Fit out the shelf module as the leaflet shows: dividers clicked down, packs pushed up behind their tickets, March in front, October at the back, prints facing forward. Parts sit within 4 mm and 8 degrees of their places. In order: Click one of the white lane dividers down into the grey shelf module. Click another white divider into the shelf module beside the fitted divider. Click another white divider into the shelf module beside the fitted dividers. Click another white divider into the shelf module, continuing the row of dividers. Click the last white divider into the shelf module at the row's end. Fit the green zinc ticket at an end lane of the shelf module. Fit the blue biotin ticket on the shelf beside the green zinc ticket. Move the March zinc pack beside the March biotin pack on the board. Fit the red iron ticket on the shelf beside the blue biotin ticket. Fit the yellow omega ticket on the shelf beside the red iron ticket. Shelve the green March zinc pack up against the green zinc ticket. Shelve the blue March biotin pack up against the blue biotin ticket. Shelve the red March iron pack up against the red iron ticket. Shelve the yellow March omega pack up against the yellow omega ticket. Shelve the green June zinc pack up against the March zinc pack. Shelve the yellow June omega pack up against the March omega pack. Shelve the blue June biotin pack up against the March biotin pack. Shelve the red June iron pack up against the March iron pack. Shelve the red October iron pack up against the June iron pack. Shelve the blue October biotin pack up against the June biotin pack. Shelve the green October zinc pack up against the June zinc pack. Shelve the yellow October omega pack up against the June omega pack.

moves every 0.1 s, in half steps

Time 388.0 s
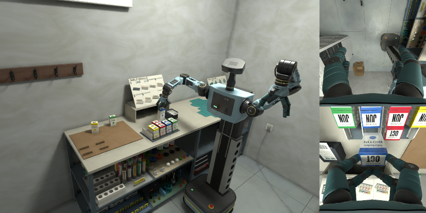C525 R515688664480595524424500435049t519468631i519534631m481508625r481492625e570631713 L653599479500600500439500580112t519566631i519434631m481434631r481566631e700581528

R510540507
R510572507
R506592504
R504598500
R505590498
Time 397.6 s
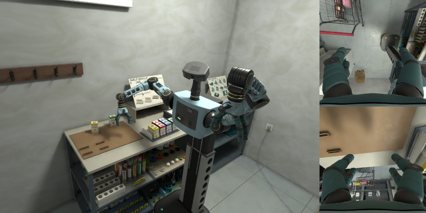C525 R438704612515595472589500546082t519451631i519549631m481549631r481451631e497628656 L574599419500600500439500579112t519566631i519434631m481434631r481566631e621581468

R463498574500604500500
R461498579500612500500e536484512
R456498579501616502500e531488510
R453498576501618502500
R453500576501618502500
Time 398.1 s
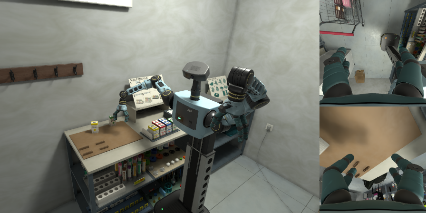C525 R428704627491595470596500471082t519451631i519549631m481549631r481451631e503625658 L574599419500600500439500579112t519566631i519434631m481434631r481566631e621581468

R456498577500618500500
R456498577500616500500
R456496577500616500500
R455498575501616502500e483486490
R452498574503618501500e475490487
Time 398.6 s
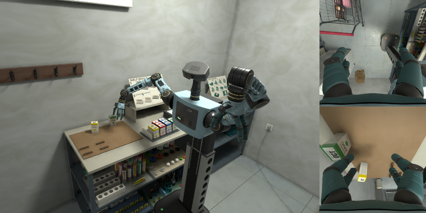C525 R418704643473595486543499410082t519451631i519549631m481549631r481451631e503621657 L574599419500600500439500579112t519566631i519434631m481434631r481566631e621581468

R452498574503618501500e465498485
R452498574503618501500
R452498574503618501500
R451500572501616502500
R451504572501616502500
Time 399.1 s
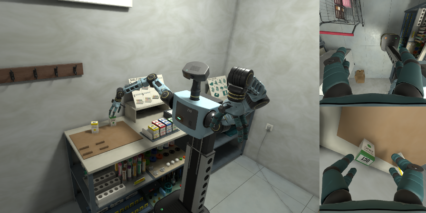C525 R408704659472595511462500407082t519451631i519549631m481549631r481451631e494622654 L574599419500600500439500579112t519566631i519434631m481434631r481566631e621581468

R454510569503610501500
R465522555503588501500
R478532538503562501500
R490528522503536501500
R498516510
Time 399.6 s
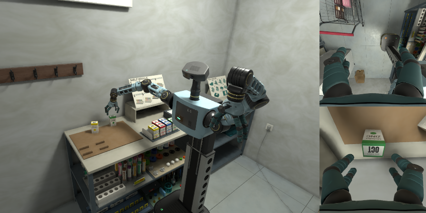C525 R401709670482595525418500443082t519451631i519549631m481549631r481451631e483633648 L574599419500600500439500579112t519566631i519434631m481434631r481566631e621581468

hold
hold
hold
hold
hold
hold
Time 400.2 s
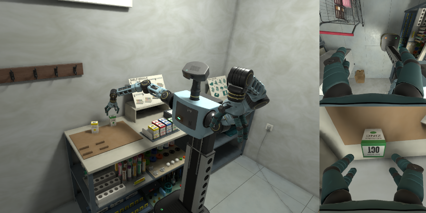C525 R400709670483595526416500446082t519451631i519549631m481549631r481451631e483634648 L574599419500600500439500579112t519566631i519434631m481434631r481566631e621581468

hold
R502498499
hold
R501498497
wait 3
R504512498t500506500i500495500m500493500r500506500
R505526496498498501500t500512500i500489500m500487500r500512500
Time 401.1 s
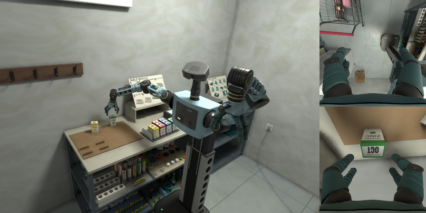C525 R400710670483595526416500445080t519452631i519548631m481548631r481452631e482634647 L574599419500600500439500579112t519566631i519434631m481434631r481566631e621581468

R505538496t500512500i500489500r500512500
R503536497t500512500i500489500m500488500r500512500
R502524499500500500500t500512500i500488500m500488500r500512500
Rt500512500i500488500m500488500r500512500
Rt500501500i500499500m500496500r500505500
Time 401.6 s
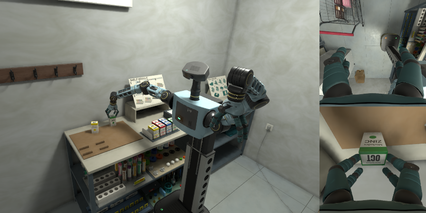C525 R400716669483595525417500445052t519468631i519535632m481530631r481469631e481636647 L574599419500600500439500579112t519566631i519434631m481434631r481566631e621581468

R502502499t500505499i500490499m500494499r500506499
Rt500511497i500480496m500487496r500513496
Rt500516496i500474494m500481494r500519494
Ri500476494
Rt500519496i500473493m500488496r500512496
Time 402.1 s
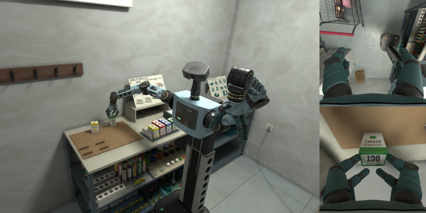C525 R400716669483595525417500445050t519468631i519534631m481513627r481487627e481637646 L574599419500600500439500579112t519566631i519434631m481434631r481566631e621581468

Rm500494498r500506498
R503496501m500497500r500503500
R502482499
R502458499
R503420501
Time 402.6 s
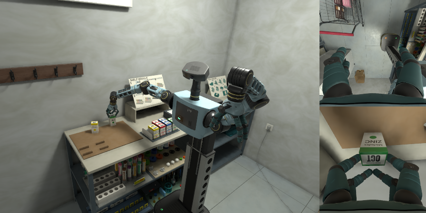C525 R400714669483595525417500445049t519469631i519534631m481508626r481492626e482636647 L574599419500600500439500579112t519566631i519434631m481434631r481566631e621581468

R504386500500498500500
R505356498500490500500
R510348493500474500500e538454522
R517372484500444500500
R526410475500414500500
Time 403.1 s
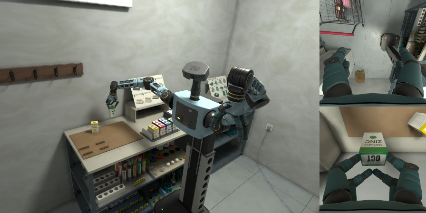C525 R401689668480595523424500435049t519469631i519534631m481507626r481492626e488626651 L574599419500600500439500579112t519566631i519434631m481434631r481566631e621581468

R532450468500392500500
R534476467499382498500
R533490466497378499500
R531496466497378499500e537508519
R530498465498378501500e527518516
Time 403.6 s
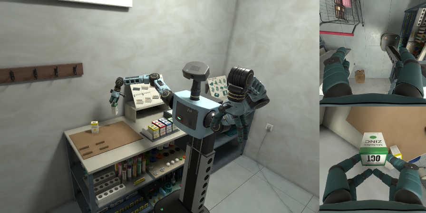C525 R407682661470595502493500400049t519469631i519534631m481507626r481492626e499621656 L574599419500600500439500579112t519566631i519434631m481434631r481566631e621581468

R530500465498378501500e516526512
R529500463498378501500
R529498463498378501500
R529498463500378500500
R528496464500378500500
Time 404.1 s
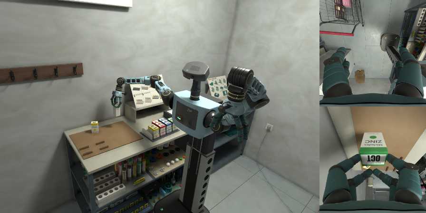C525 R413683653479595478571500430049t519469631i519534631m481507626r481492626e500625657 L574599419500600500439500579112t519566631i519434631m481434631r481566631e621581468

R527498462500378500500
R527498462498378501500
R529498461498378501500
R529498461498378501500
R529498461500378500500
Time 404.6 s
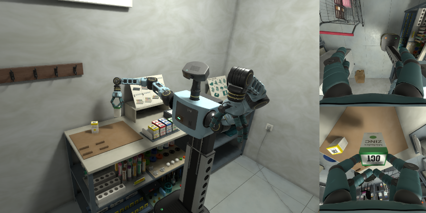C525 R418682645503595469600500509049t519469631i519534631m481507626r481492626e493629654 L574599419500600500439500579112t519566631i519434631m481434631r481566631e621581468

R529498461500378500500
R529498461500378500500
R528498459500378500500
R528498459500378500500
R530498458498380501500
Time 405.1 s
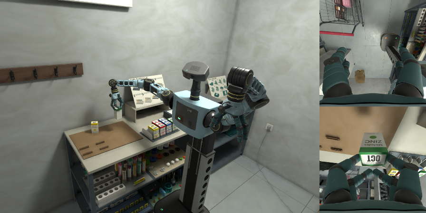C525 R424683637525595482558500582049t519469631i519534631m481507626r481492626e487631650 L574599419500600500439500579112t519566631i519434631m481434631r481566631e621581468

R530498460500380500500e489512496
R531496457500380500500
R531496457500380500500
R531498457499380498500
R532498459499380498500
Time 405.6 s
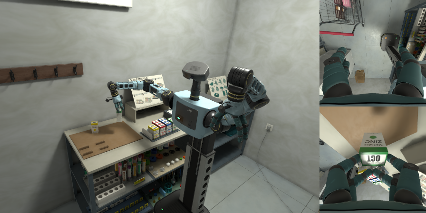C525 R430682629529595508476500597049t519469631i519534631m481507626r481492626e486632650 L574599419500600500439500579112t519566631i519434631m481434631r481566631e621581468

R532498459499378498500
R533498461499378498500
R535498460499380498500
R535498460497380499500
R535498460497380499500
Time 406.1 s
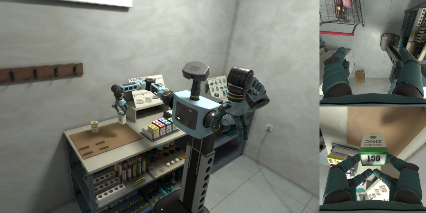C525 R436682622514595528411500545049t519469631i519534631m481507626r481492626e489630652 L574599419500600500439500579112t519566631i519434631m481434631r481566631e621581468

R533498461500380500500e535486519
R534498463500380500500e539486520
R534498463499382498500e541486519
R533498466499388498500e547488521
R527500472499406498500
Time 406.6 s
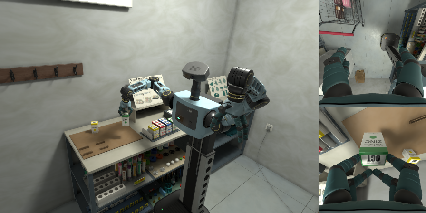C525 R441682614488595529407500463049t519469631i519534631m481507626r481492626e497626656 L574599419500600500439500579112t519566631i519434631m481434631r481566631e621581468

R521500479499428498500
R512500488499456498500
hold
R504498498
hold
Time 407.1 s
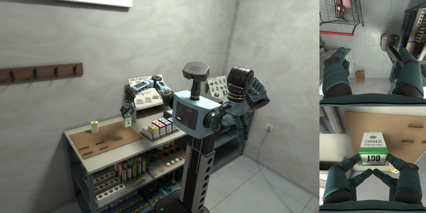C525 R444682611480595523424500435049t519469631i519534631m481507626r481492626e502625658 L574599419500600500439500579112t519566631i519434631m481434631r481566631e621581468

hold
hold
hold
hold
R501500502
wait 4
B496500500
B488500500
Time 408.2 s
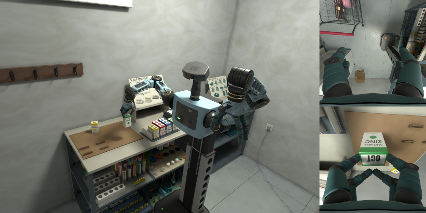C525 R443683611481595523424500435049t519469631i519534631m481507626r481492626e502625658 L574599419500600500439500579112t519566631i519434631m481434631r481566631e621581468

B478500500
B468500500
R510496507499500503500 B460500500
B452500500
B446500500
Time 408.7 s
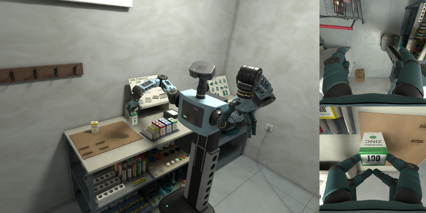C525 R458682622480595523424500435049t519469631i519534631m481507626r481492626e517625669 L589599430500600500439500579112t519566631i519434631m481434631r481566631e636581479

B440500499
B436501499
B432501500
B430500500
B429500500
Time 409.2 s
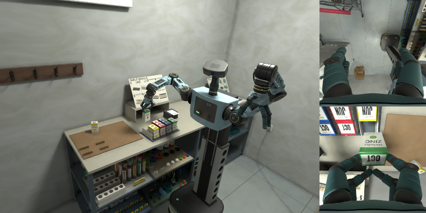C525 R485682642480595523424500435049t519469631i519534631m481507626r481492626e544625689 L615599450500600500439500580112t519566631i519434631m481434631r481566631e662581499

B429500499
B431500499
B435500500
B439500500
B444500500
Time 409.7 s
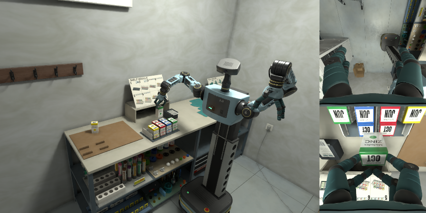C525 R513682664480595523424500435049t519469631i519534631m481507626r481492626e571625711 L643599472500600500440500580112t519566631i519434631m481434631r481566631e690581520

B450500500
B458500500
B466500499
B475501500
B484501500
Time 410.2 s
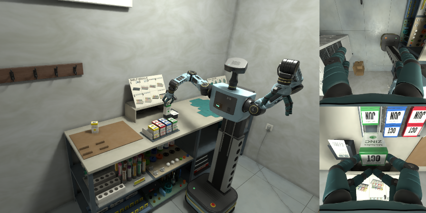C525 R530682677480595523424499435049t519469631i519534631m481507626r481492626e588625723 L660599485500600500440500580112t519566631i519434631m481434631r481566631e706581532

hold
hold
hold
hold
hold
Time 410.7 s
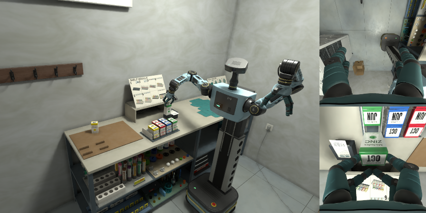C525 R530683677480595523424500435049t519469631i519534631m481507626r481492626e589625724 L660599485500600500440500580112t519566631i519434631m481434631r481566631e707581533

hold
hold
hold
hold
hold
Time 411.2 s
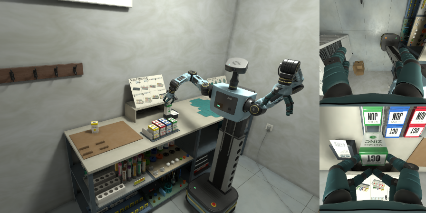C525 R531682677480595523424500435049t519469631i519534631m481507626r481492626e589625724 L661599485500600500440500580112t519566631i519434631m481434631r481566631e707581533

hold
hold
R504516500
R504530500498498501500
R504530500
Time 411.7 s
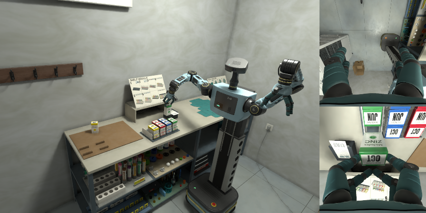C525 R531685677480595523424500435049t519469631i519534631m481507626r481492626e589625724 L661599485500600500440500580112t519566631i519434631m481434631r481566631e707581533

hold
hold
hold
hold
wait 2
R502520499
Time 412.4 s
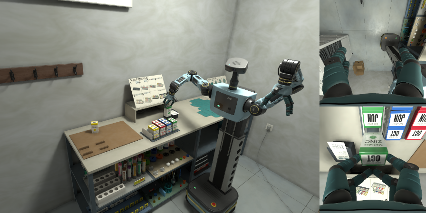C525 R531687677479595523424499435049t519469631i519534631m481507626r481492626e590625724 L661599485500600500440500580112t519566631i519434631m481434631r481566631e708581533

R501544497502502499500
R499576498
R500596500
R502600499
R506590499
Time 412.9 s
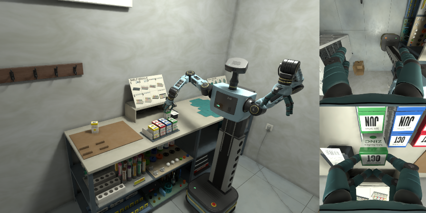C525 R530701677480595524424500435049t519469631i519534631m481507626r481492626e585626722 L661599485500600500440500580112t519566631i519434631m481434631r481566631e708581533

R509572496
R509556496
R508540494
R508532494
R506522495
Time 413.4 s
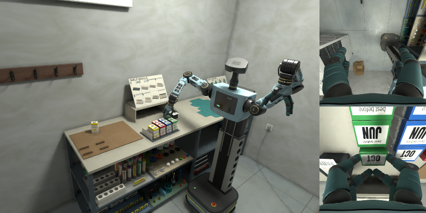C525 R532713676480595524424500435049t519469631i519534631m481507626r481492626e580628720 L661599485500600500440500580112t519566631i519434631m481434631r481566631e708581533

R505518498
hold
hold
hold
hold
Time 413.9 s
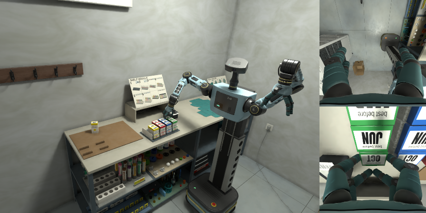C525 R532716675480595523424500435049t519469631i519534631m481507626r481492626e580628720 L661599485500600500440500580112t519566631i519434631m481434631r481566631e708581533

hold
Rt500509499i500486498
Rt500501500i500501500
Rt500498500i500502500m500502500r500498500
Rt500496500i500504500m500505501r500495501
Rt500490500i500509500m500519503r500481503
Rt500488500i500511500m500526505r500475505
Rt500494500i500508500m500524504r500476504
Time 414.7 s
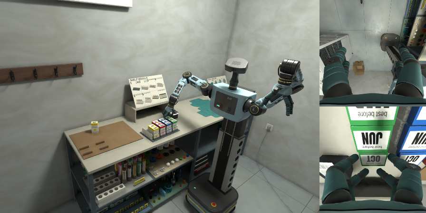C525 R532716675480595523424500435067t519459631i519543631m481521629r481479629e579629720 L661599485500600500440500580112t519566631i519434631m481434631r481566631e708581533

Rt500501500i500503499m500517502r500483502
hold
Ri500499500m500505500r500495500
R501494502
R501484502
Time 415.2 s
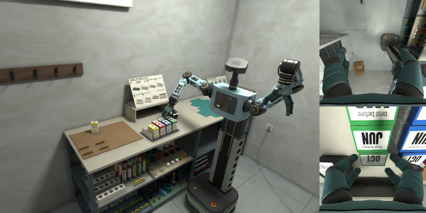C525 R532716675480595523424500435069t519460631i519545631m481538631r481462631e580628720 L661599485500600500440500580112t519566631i519434631m481434631r481566631e707581533

R503476501
R503470501e515500509
R503474501
hold
hold
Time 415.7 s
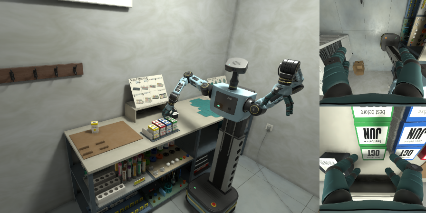C525 R532711675480595523424500435068t519460631i519545631m481538631r481461631e582628721 L661599485500600500440500580112t519566631i519434631m481434631r481566631e707581533

Ri500497500
Ri500495500
Ri500495500
hold
hold
R503478501500506500500t500491500i500509500m500511501r500489501
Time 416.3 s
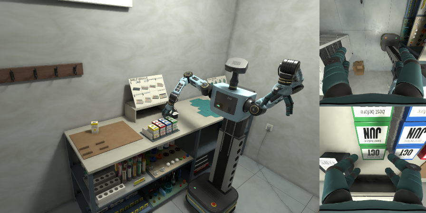C525 R532711675480595523424500435064t519460631i519540631m481538631r481461631e582628721 L661599485500600500440500580112t519566631i519434631m481434631r481566631e708581533

R503460503500518500500
R506456508500548500500t500492500m500509500r500491500
R508468514500580500500
R509484520500604500500
R507494521501616502500
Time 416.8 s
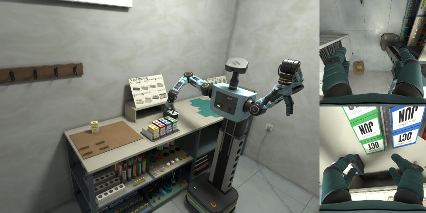C525 R533705677490595529406500467082t519451631i519549631m481549631r481451631e581629721 L661599485500600500440500580112t519566631i519434631m481434631r481566631e708581533

R509498525501622502500
R509498525500622500500
R510498526500622500500
R510498526500622500500e501510502
R511500526502622499500e506506504
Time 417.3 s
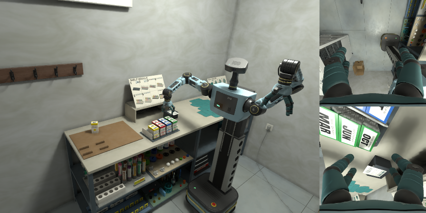C525 R535704682515595526414500551082t519451631i519549631m481549631r481451631e579630720 L661599485500600500440500580112t519566631i519434631m481434631r481566631e708581533

R511498526500622500500
R511500526502622499500
R510498528500622500500
R512498527500622500500
R512498527500622500500e540486517
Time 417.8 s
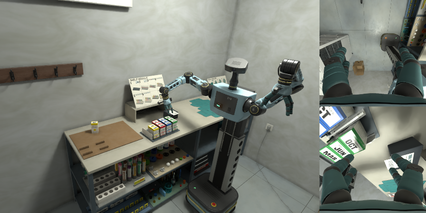C525 R537704687530595505483500599082t519451631i519549631m481549631r481451631e583628722 L661599485500600500440500580112t519566631i519434631m481434631r481566631e708581533

R514498527500622500500e548484518
R512498527500622500500e555484519
R514498527500622500500e561480519
R514498527500622500500e566476516
R516500526500622500500e570478515
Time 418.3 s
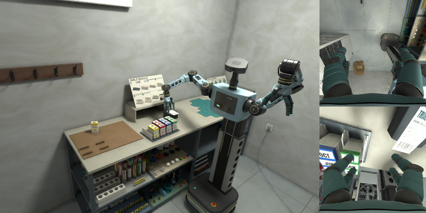C525 R539704692524595480564500577082t519451631i519549631m481549631r481451631e594625725 L661599485500600500440500580112t519566631i519434631m481434631r481566631e707581533

R517500528500620500500
R516498526500620500500
R515498524500614500500
R513498518500596500500
R510498513500574500500e545480497
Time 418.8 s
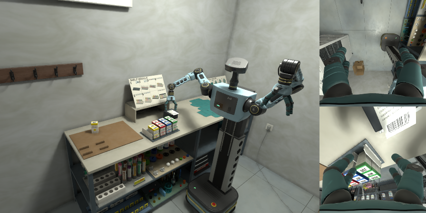C525 R542704696502595470600500505082t519451631i519549631m481549631r481451631e608618727 L661599485500600500440500580112t519566631i519434631m481434631r481566631e708581533

R506498508500544500500
hold
hold
hold
hold
